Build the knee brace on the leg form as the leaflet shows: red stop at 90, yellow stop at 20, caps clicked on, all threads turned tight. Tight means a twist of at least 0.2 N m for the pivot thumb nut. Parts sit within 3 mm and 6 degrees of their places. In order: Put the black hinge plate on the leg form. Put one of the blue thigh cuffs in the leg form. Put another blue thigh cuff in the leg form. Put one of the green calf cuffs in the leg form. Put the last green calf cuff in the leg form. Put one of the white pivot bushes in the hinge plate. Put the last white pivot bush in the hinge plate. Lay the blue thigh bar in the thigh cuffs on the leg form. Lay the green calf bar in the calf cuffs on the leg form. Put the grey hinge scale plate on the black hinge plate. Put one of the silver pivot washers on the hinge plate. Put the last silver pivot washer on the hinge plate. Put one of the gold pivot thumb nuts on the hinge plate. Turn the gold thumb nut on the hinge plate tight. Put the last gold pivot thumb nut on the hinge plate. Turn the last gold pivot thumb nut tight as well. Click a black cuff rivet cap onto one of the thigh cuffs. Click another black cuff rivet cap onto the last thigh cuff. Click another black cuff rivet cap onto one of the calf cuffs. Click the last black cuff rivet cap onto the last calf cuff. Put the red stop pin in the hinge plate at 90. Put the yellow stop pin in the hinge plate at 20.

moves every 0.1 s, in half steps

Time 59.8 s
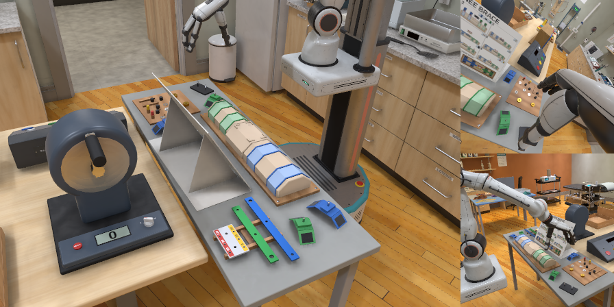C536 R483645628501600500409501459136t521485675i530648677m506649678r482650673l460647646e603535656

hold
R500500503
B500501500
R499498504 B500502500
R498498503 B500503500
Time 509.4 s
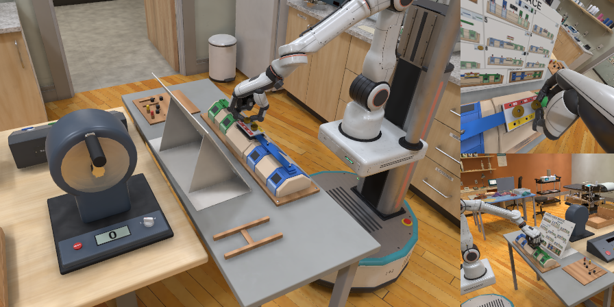C536 R520686551499600497405500532003t516549653i526583656m509564589r485561579l469560572e640583589

R503500492503522500500
hold
R503500492503502500500
hold
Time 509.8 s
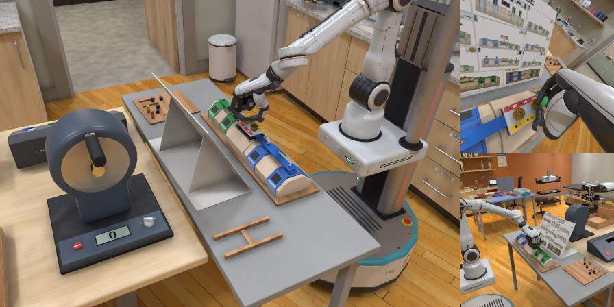C536 R520686551499600497409500541003t516549653i526583656m509564589r485561579l469560572e638583588

hold
R501500498500500500500
hold
hold
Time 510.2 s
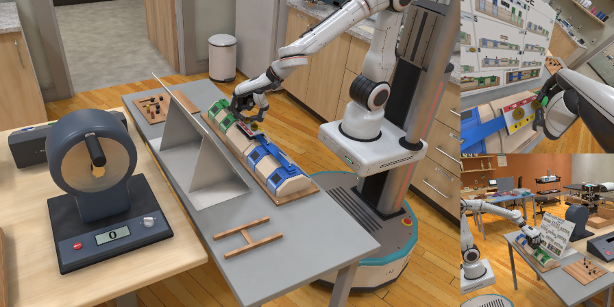C536 R520686551499600497409500541003t516549653i526583655m509564589r485561579l469560572e638583588

hold
R500500500500500500500
hold
hold
hold
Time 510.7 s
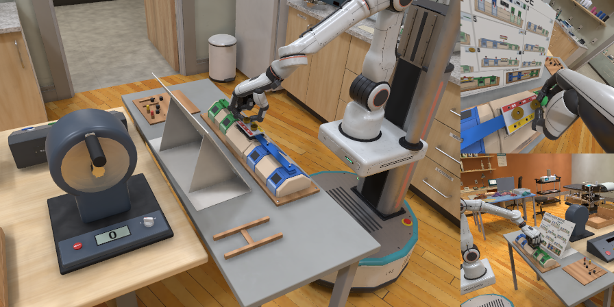C536 R520686551499600496409500540002t518549653i526582655m509564589r485561579l469560572e639583588

Rt507509496
Rt503504499i501495498r501500500l499500500
Rt499500500i500500501
Rt499498500i500501500
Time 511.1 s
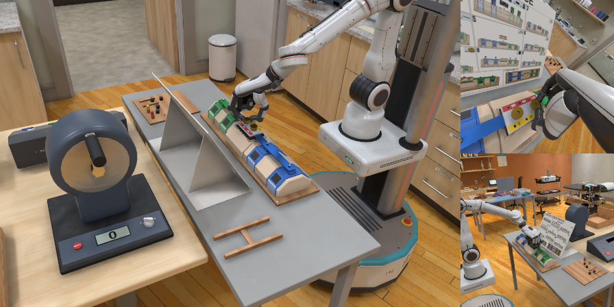C536 R520686551499600496409500541002t518549653i526583655m509564589r486561579l468560572e639583588

Rt500498500i500501499
R501500498t501497500i500502499r499500500l501500500
Rt502497500i500503499
Rt504491502i499508500m500498507r500497504l502498504
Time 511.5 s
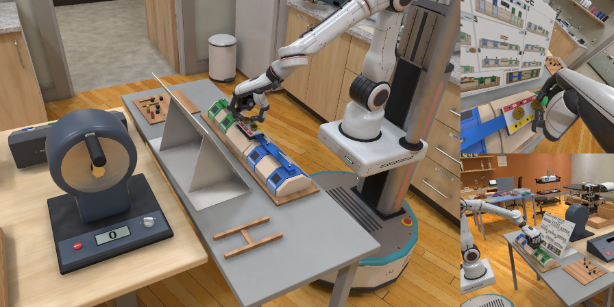C536 R520686551499600496409500541008t517546653i526586655m509564589r486560579l468560572e638583588

Rt506491503i498508501m500497510r500497509l502496507
Rt506494501i499505501m500498510r500497509l501498505
Rt503500500m500500508r500499503l501497504
R501498498503492500500t501502500m500501506r500500503l501498504
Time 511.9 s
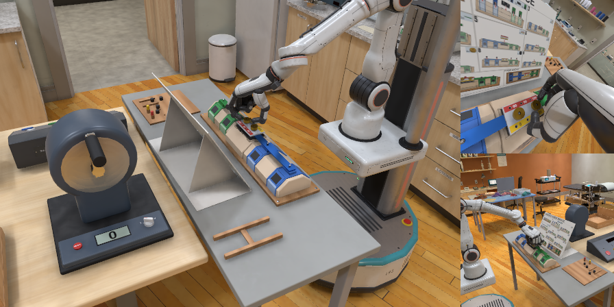C536 R520686551499600497409500541018t524538654i525594656m509561601r486557588l469556579e638583588

R502496494504478498500r500500503
R502496494503468500500l501500502
R500498500500464500500m500500501r500500503l500501502
R499498502500462500500
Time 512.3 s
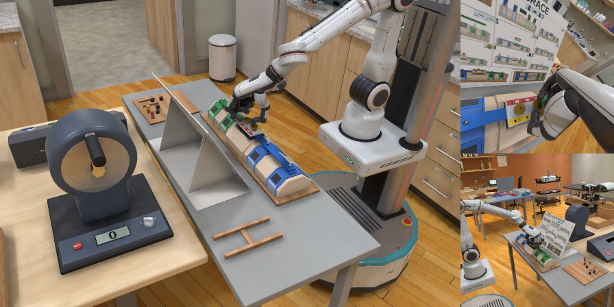C536 R521686550500600499402501521017t524540655i525594656m509562605r486557592l470555583e641583589

R499498502499462502500l500501502
R499498502499464502500
R499498502499464502500
R499498502499464502500
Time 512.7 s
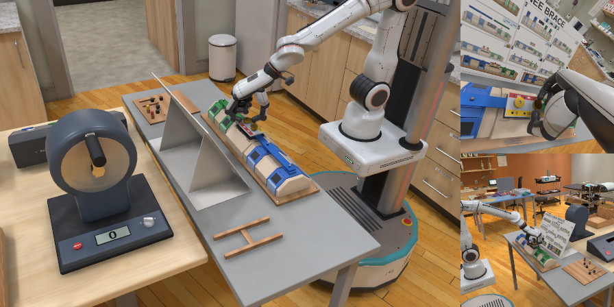C536 R520686550501600499400501496017t524540655i525594656m509562605r486557593l470556585e643583590

R498498503499464502500
R498498503498464499500
R499498502498464499500
R497498500499464502500
